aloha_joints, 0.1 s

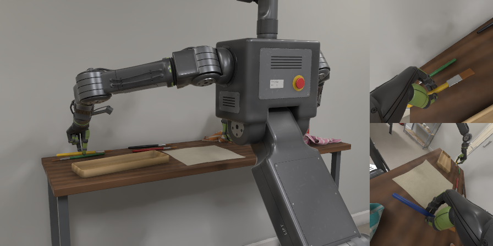R joints 55 45 -59 82 100 -75 -69, 481 -197 50, 0 0 -100, -7 100 0, 8, tips 15 34 124, 24 57 126, 6 57 125, -10 41 57, -22 41 51. L joints 65 67 -80 76 70 -39 22, 558 474 50, 0 0 -100, -100 -9 0, 8, tips 15 -34 124, 24 -57 126, 7 -58 125, -10 -42 56, -22 -41 51. Torso joints 405. Base. Camera -835 729 376, 88 -45 -16, -46 -89 0
[1.130, 1.172, -1.396, 1.330, 1.230, -0.687, 0.380, 0.09, 0.015, -0.034, 0.124, 0.024, -0.057, 0.126, 0.007, -0.058, 0.125, -0.010, -0.042, 0.056, -0.022, -0.041, 0.051, 0.954, 0.784, -1.038, 1.424, 1.740, -1.307, -1.197, 0.08, 0.015, 0.034, 0.124, 0.024, 0.057, 0.126, 0.006, 0.057, 0.125, -0.010, 0.041, 0.057, -0.022, 0.041, 0.051, 0.405, 0.000, 0.000, 0.000]

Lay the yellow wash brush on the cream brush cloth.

[1.148, 1.189, -1.386, 1.378, 1.212, -0.725, 0.410, 0.00, 0.017, -0.046, 0.120, 0.022, -0.050, 0.123, 0.006, -0.053, 0.123, -0.011, -0.042, 0.056, -0.021, -0.041, 0.051, 0.957, 0.801, -1.033, 1.496, 1.714, -1.269, -1.074, 0.00, 0.016, 0.049, 0.120, 0.022, 0.049, 0.123, 0.006, 0.051, 0.122, -0.010, 0.043, 0.056, -0.021, 0.041, 0.052, 0.405, 0.000, 0.000, 0.000]
